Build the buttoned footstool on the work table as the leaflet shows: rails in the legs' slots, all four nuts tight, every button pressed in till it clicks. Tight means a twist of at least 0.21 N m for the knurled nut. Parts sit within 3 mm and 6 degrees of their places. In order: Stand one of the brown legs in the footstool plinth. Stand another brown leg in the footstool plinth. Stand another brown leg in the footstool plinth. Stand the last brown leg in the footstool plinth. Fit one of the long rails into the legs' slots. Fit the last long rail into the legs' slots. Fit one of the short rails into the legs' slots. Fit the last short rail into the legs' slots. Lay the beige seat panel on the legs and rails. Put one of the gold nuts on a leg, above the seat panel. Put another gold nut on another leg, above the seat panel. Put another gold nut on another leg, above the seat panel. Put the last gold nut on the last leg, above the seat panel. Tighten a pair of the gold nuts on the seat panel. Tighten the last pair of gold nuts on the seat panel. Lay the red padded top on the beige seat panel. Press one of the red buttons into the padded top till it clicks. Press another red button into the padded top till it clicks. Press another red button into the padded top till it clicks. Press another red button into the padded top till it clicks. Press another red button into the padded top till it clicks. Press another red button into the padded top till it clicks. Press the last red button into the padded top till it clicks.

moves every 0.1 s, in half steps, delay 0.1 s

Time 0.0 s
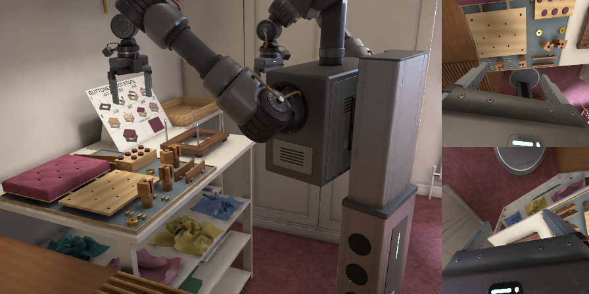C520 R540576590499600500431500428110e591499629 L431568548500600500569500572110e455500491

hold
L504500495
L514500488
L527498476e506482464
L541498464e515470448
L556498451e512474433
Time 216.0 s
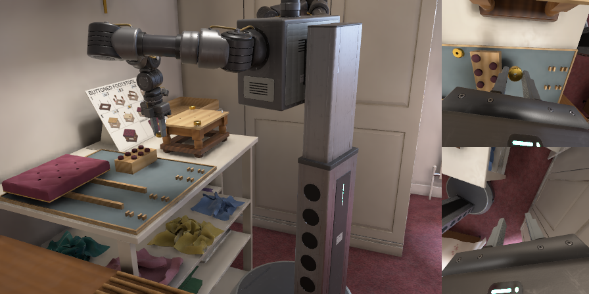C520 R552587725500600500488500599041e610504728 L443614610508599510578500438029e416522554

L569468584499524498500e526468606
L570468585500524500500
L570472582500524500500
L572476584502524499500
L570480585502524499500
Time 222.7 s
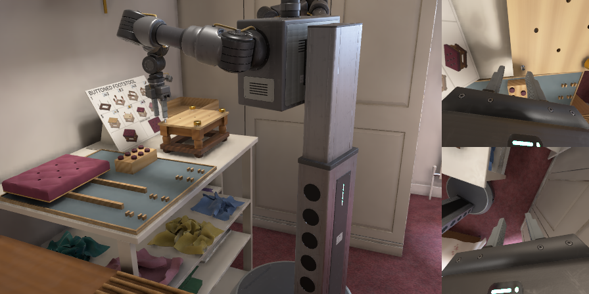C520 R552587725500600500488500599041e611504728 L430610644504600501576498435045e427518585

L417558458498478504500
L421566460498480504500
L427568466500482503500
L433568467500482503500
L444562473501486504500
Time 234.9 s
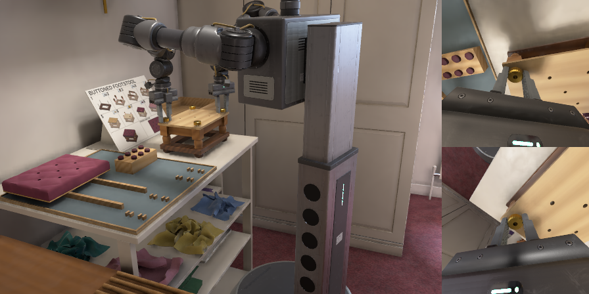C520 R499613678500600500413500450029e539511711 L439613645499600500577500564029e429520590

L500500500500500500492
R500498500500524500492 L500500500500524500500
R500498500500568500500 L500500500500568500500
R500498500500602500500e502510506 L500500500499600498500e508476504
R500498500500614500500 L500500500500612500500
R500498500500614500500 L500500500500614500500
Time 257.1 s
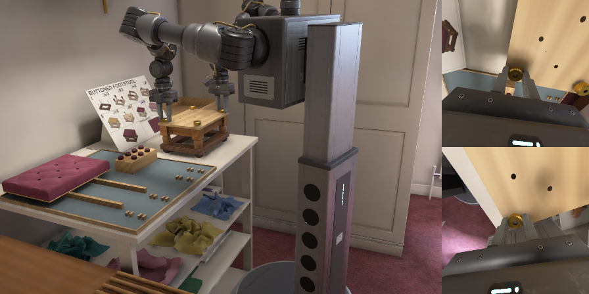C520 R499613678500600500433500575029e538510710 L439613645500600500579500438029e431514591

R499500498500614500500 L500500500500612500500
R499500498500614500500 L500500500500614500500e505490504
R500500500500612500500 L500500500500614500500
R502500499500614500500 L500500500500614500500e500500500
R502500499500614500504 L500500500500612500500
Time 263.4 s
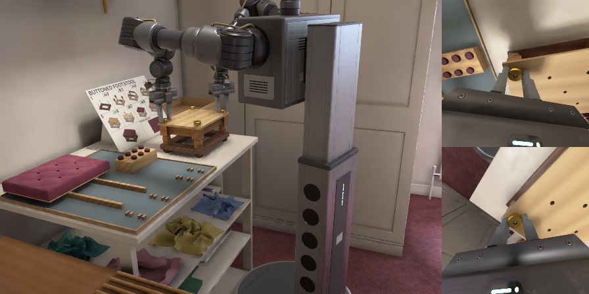C520 R499613678500600500412500452029e536502705 L439613645500600500578500563029e429522590

R499500498500588500500 L500500500500588500500e506480505
R499500498500610500500 L500500500500610500500
R499500498500614500500 L500500500500612500500
R499500498500614500500e504514509 L500500500500612500500e510474507
R499500498500614500500 L500500500500614500500
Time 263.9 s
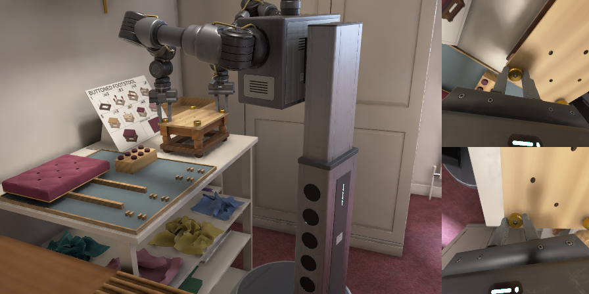C520 R499613678500600500405500531029e537506708 L439613645500600500599500486029e430518590

R499500498500614500500 L500500500500614500500
R499500498500616500500 L500500500500614500500e511474509
R499500498500616500500 L500500500500614500500
R499500498500616500500e503514508 L500500500500616500500e506490505
R499500498501614502500 L500500500500614500500
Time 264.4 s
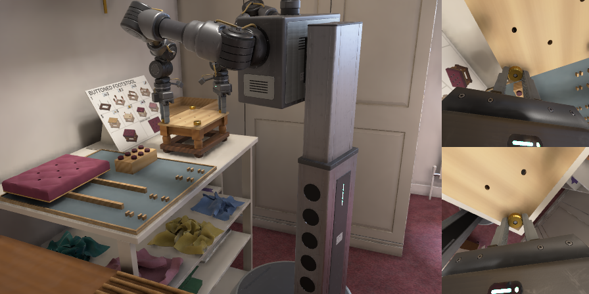C520 R499613678500600500489500599029e538511711 L440613645500600500528500404029e433511593

R499500498501614502500 L500500500500614500500e500500500
R499500498500614500500 L500500500501614502500
R499500498500614500500 L500498500501614502500e499502498
R499500498500614500500 L500498500500612500500
R499500498500614500500e503512505 L500498500500612500500e500500500
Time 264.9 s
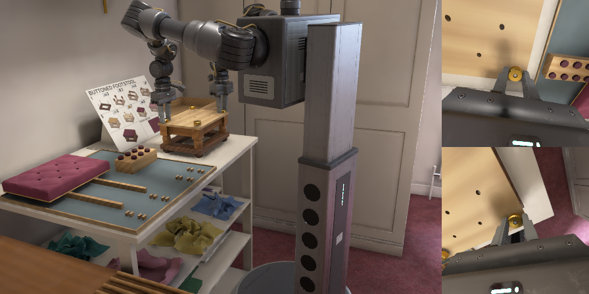C520 R499613678500600500580500559029e540516713 L439613645500600500431500427029e433510593

R499500498500614500500 L500498500500614500500e496506498
R499500498500612500500 L500498500500612500500
R499498498500614500500 L500498500500614500500e500500500
R499498498500616500500 L501498502500614500500
R500500500500616500500e499496498 L501498502502616499500e500500500
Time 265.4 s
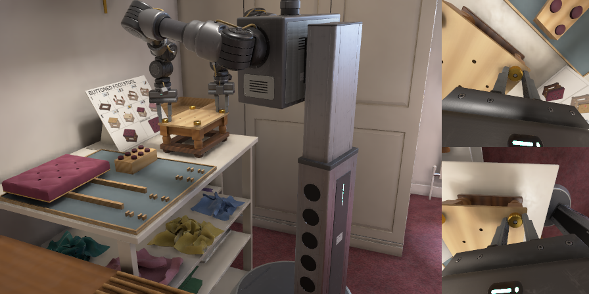C520 R499613678500600500592500461029e540519714 L439613645500600500402500522029e433510593

R500500500500614500500 L501498502502614499500e499500498
R500500500502616499500e499500498 L500498500500616500500e496506498
R500500500499616498500 L499500498500614500500
R502500499500614500500e499494498 L499500498500614500500e500498500
R503500500500608500514e497490495 L499500498500608500515
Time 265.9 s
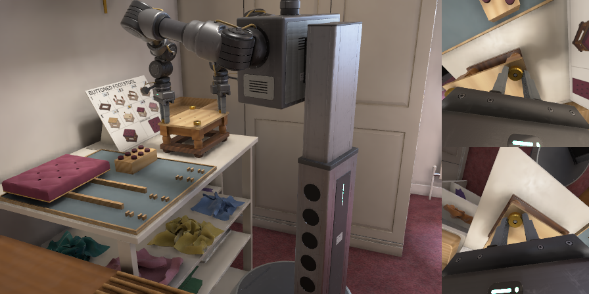C520 R498613678500600500513500401030e540519714 L439613645500600500470500595029e433510593

R502500499500568500511 L500500500500568500512
R500500500500528500500 L500498500500528500500
hold
hold
hold
hold
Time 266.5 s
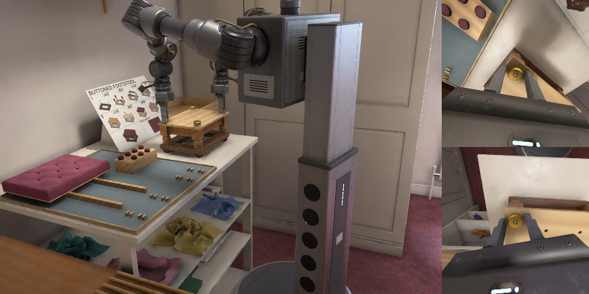C520 R499613678500600500482500402041e540518714 L439613645500600500500500600041e433509593

hold
R498490501500494500500 L502492499500494500500
R497482502500486500500 L503484498500486500500
R494476502500472500500 L508478497500474500500
R491476504500456500500 L513476494498460501500
R485476506500440500500 L516476491500442500500
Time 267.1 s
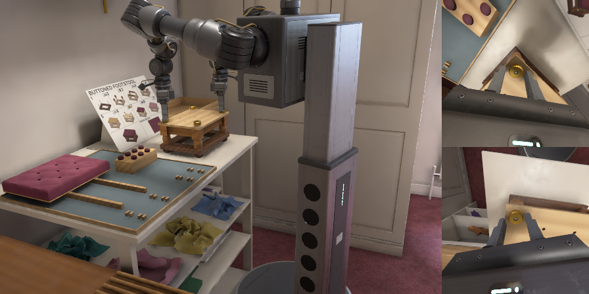C520 R498610678500600500493500400041e540516714 L440610645500600500490500599041e433507592

R481480508500426500500e498468490 L517478490500428500500
R480488509500418500500 L519488489500418500500
R478492511500410500500 L522494489500412500500
R476496512500406500500 L524496488500410500500
R476498512500408500500 L524498488500410500500
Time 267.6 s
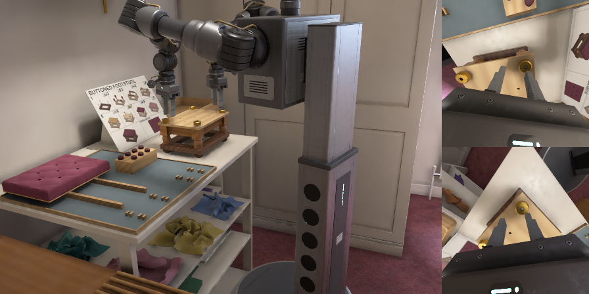C520 R493606681500600500557500418041e539510711 L445606642500600500430500572041e431508589

R479498512500408500500e488480484 L524500488499408498500
R478498511500406500500e486478480 L524498488500408500500
R478498511500406500500e487480482 L522498487500410500500
R478498511500406500500 L524498488500410500500e499500498
R476498512500406500500 L524498488500408500500e504490502
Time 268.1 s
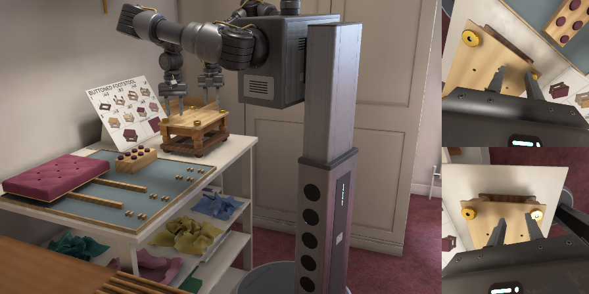C520 R486605684500600500600500498041e535505706 L452605639500600500401500489041e429512587

R476498512500406500500 L524498488500408500500e500496500
R478498511500408500500 L524498488499410498500e496508498
R478496511498408501500e491494487 L524498488499410498500e502496503
R476498512498408501500e493502493 L524498488500408500500e508484504
R479498512500406500500e491508494 L524496488500408500500
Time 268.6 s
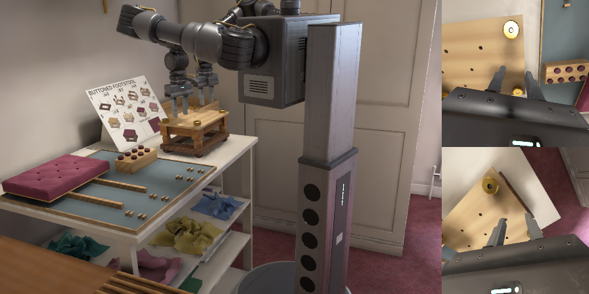C520 R480605687501600500567500574041e531502701 L458605636500600500442500419041e430510588

R479498512501406502500e490506493 L524498488500410500500
R478498511501406502500e491508494 L522498487500410500500
R475498510500406500500e489506491 L522498487499408498500e506492505
R475498510500406500500e489508491 L524498488499408498500e510484507
R478498511500408500500e489508491 L524498488500410500500e507492507
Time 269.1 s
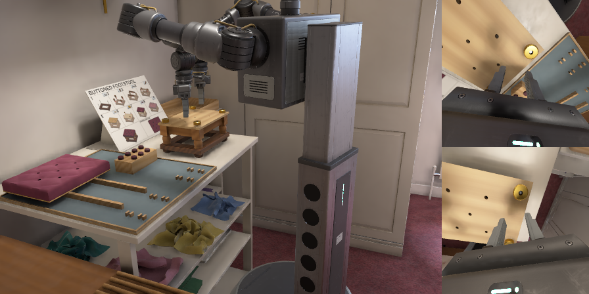C520 R475604690500600500496500600041e529504699 L463604633500600500513500401041e430510588

R481498511500408500500e488508489 L524498488500408500500
R476498512500408500500e488508489 L524498488500408500500
R476498512500408500500e487516492 L524498488499410498500
R478502511500410500500e489514491 L522502489499414498500e506500508
R480506509500416500500e489516491 L522506489500420500500e510488510
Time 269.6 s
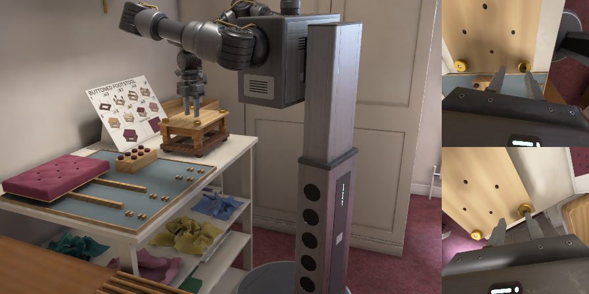C520 R468604693500600500418500557041e525507696 L470604630500600500586500450041e431510590

R484508509500430500500e488512489 L517508490500432500500e510492510
R489510505500446500500 L514508492500446500500
R491510504500462500500 L509508496500464500500
R494506502500476500500 L505508497500478500500
R498504501 L503506498499490498500
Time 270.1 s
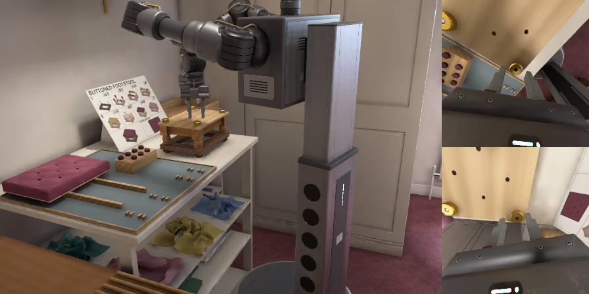C520 R465606695500600500400500509041e522509694 L474606628499600500600501497041e432510592

L502502499
R500500500500500500500 L500498500500500500500
hold
L500500500
hold
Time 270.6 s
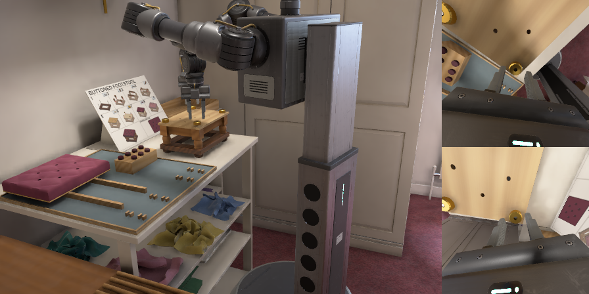C520 R464606695500600500400500506041e522509693 L474606628500600500600500500041e432511592

hold
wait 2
R501502502500492500500 L502504499500492500500
R501504502500484500500 L501510502500486500500
R501506502500478500500 L501518502500484500500
R500510503500474500500 L501522502500488500500
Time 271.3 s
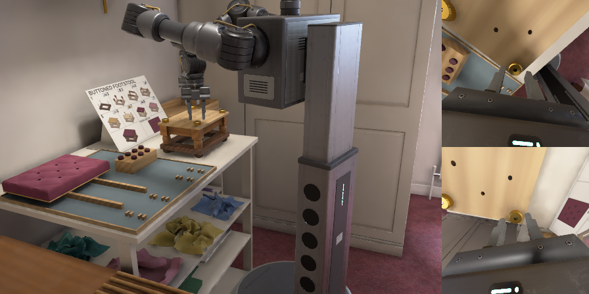C520 R465607695500600500400500498041e522509693 L474608628500600500600500506041e432513593

R500514503498478501500 L500524500500492500500
R501520502500486500500 L500522500
R501522502500494500500 L500514500
R500522500
R500514500
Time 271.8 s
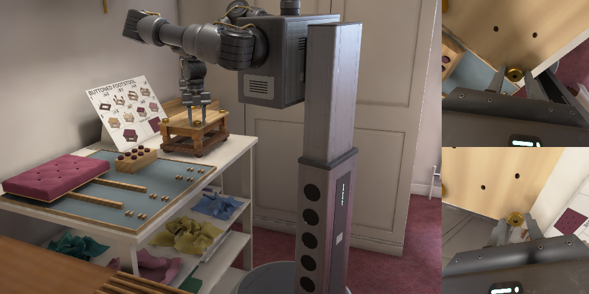C520 R465612696500600500401500484041e521512693 L474613628500600500599500511041e432516594

hold
hold
hold
R500498500500500500483 L500500500500500500483
hold
hold
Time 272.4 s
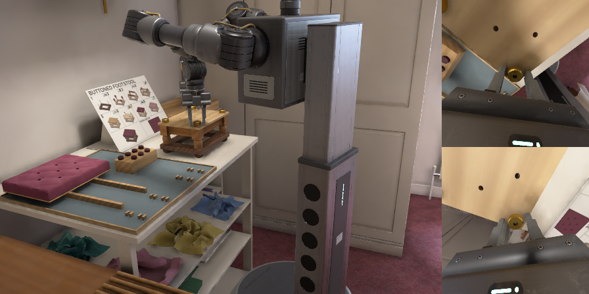C520 R464613696500600500401500484030e521513693 L474613628500600500599500511039e432516594

hold
hold
R502500499500500500492
R500500500500524500500 L502500499500526500492
R500500500500568500500 L502500499500570500500e505492504
R500500500500602500500 L502500499500602500500
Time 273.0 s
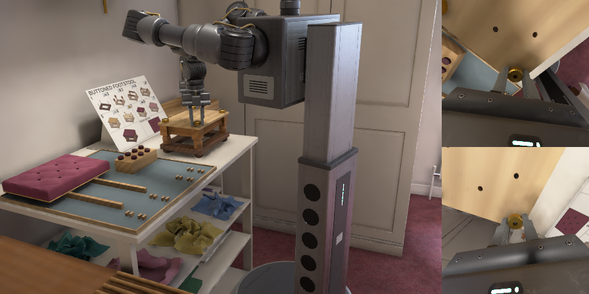C520 R464613696500600500400500497029e521514694 L474613628500600500600500498029e432516594

R500500500500614500500 L502500499500612500500
R500500500500614500500 L502500499500614500500e504488502
R500500500500614500500 L502500499500616500500
R500500500500614500500 L502498499500616500500
R500500500502612499500 L502498499500614500500e504488502
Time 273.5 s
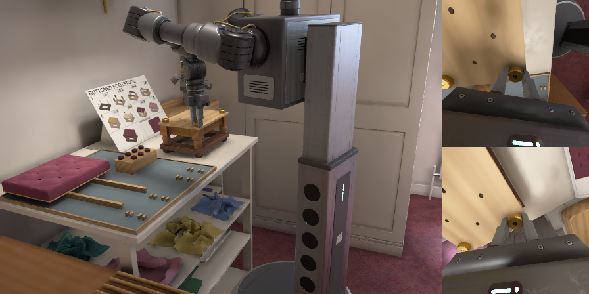C520 R465613696500600500446500584029e522521697 L474613628500600500550500413029e433513594

R500500500502612499500 L502498499500614500500
R500500500501614502500e502508503 L502498499500614500500
R498498501501614502500e501500502 L502498499500614500500e507486503
R498498501500612500500e499498498 L502498499500612500500
R498498501500614500500e499498498 L502498499500614500500
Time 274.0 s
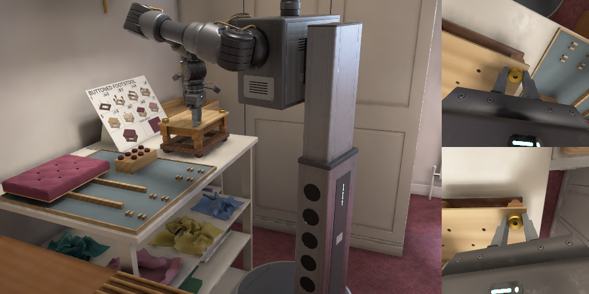C520 R465613695500600500545500589029e522524698 L474613628500600500451500413029e434510595

R500498503503614500500e499498498 L502498499500614500500
R500498503503614500500e499498498 L502498499500616500500
R501498502502614499500e500498500 L502498499500614500500
R501498502500616500500e500504500 L502498499500614500500
R502498499500614500500e500502500 L502498499500614500500
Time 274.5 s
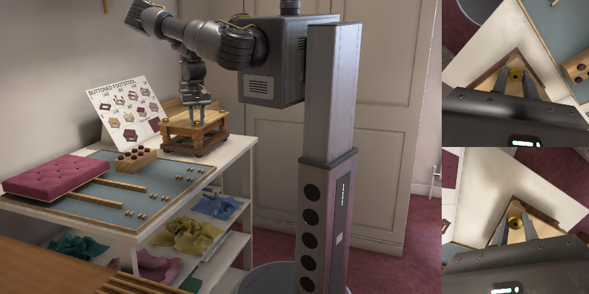C520 R464613696500600500600500506029e523524698 L474613628500600500400500498029e436508596

R500498500502614499500e498494497 L502498499500614500500
R500498500502614499504e497498495 L502498499500614500500
R500498500500612500500e500502500 L502498499500614500500
R500498500500612500500e500500500 L502498499500614500500
R500498500500614500500e499498498 L502498499500614500500
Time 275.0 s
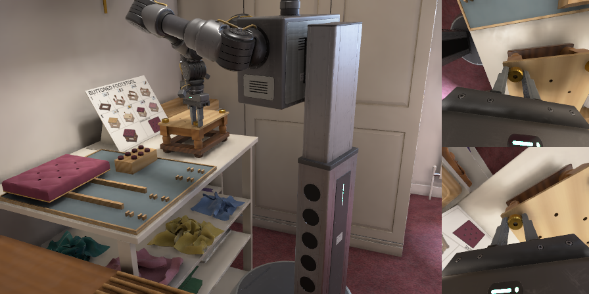C520 R465613696500600500556500417029e523524698 L474613628500600500448500586029e437505596

R500498500500614500500e500500500 L502498499500612500500
R500498500500616500500e500502500 L502498499500614500500
R498498501500614500500e499502498 L502498499500614500500
R498498501500590500515 L502498499500590500514
R498498501500544500507 L502498499500546500507
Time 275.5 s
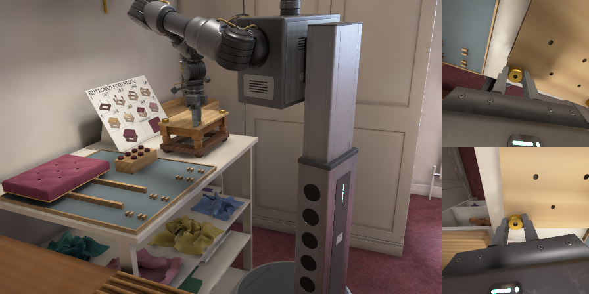C520 R465613695500600500466500406029e523525698 L474613628500600500538500593029e438503597

hold
R500498500500500500500
hold
hold
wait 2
R502500499500454500500 L500498500500454500500
